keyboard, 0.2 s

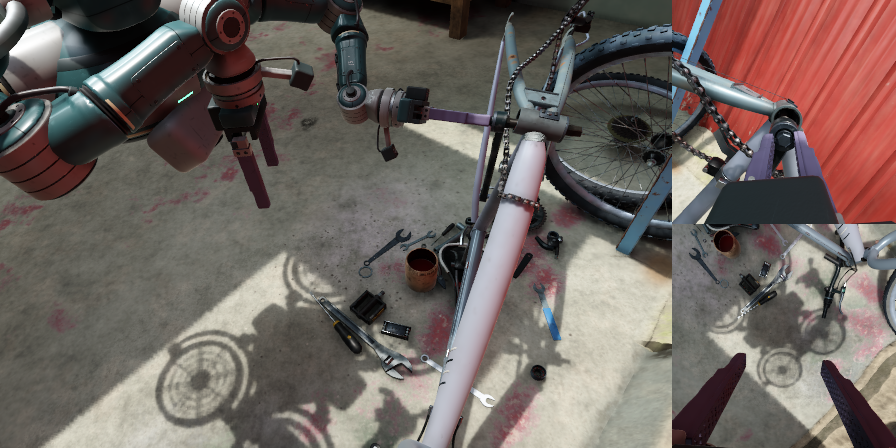R -149 400 472, 1 100 1, -4 1 -100, 80. L 198 435 612, 94 3 -35, -28 -55 -79, 21. Camera 1095, -9 73 68, 99 12 0

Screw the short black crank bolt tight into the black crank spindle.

L> x21
